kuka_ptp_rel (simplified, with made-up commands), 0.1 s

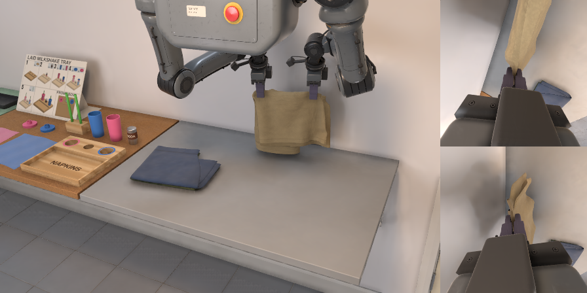R joints 28 6 -27 78 -72 -74 172, 536 -67 268, 27 7 -96, -93 -25 -28, 8. L joints 10 4 -16 96 -52 -91 -7, 484 122 268, 27 5 -96, -93 -26 -28, 7. Torso joints 785. Base. Camera -996 -504 887, 78 43 -46, 46 -89 -4

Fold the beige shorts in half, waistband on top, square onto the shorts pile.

R: PTP_REL {A1 -1.37, A2 -0.36, A3 0.52, A4 1.02, A5 2.73, A6 -1.11, A7 -0.87}
R: GRIP(5.2)
L: PTP_REL {A1 0.62, A2 0.63, A3 0.17, A4 -0.87, A5 -1.01, A6 1.67, A7 -1.41}
L: GRIP(5.7)
SET_torso({t1 1.5})
